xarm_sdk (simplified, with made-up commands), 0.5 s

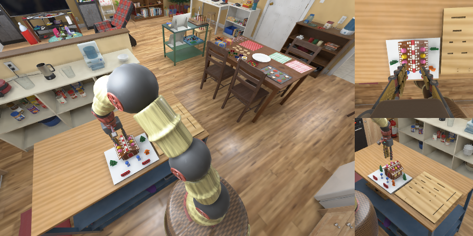R 592 183 1101, 1 0 -100, -7 -100 0, 43. Base. Camera 39 150 1850, 50 -37 -78, -58 -81 0
arm.set_servo_cartesian([591.8, 182.7, 1100.8, 179.8, -0.5, -3.8])
arm.set_gripper_position(275)
base.move(0.0, 0.0, 0.0)

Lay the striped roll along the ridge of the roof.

arm.set_servo_cartesian([588.1, 183.9, 1107.0, 179.7, -0.2, -3.8])
arm.set_gripper_position(386)
base.move(-0.1, -0.2, 0.0)
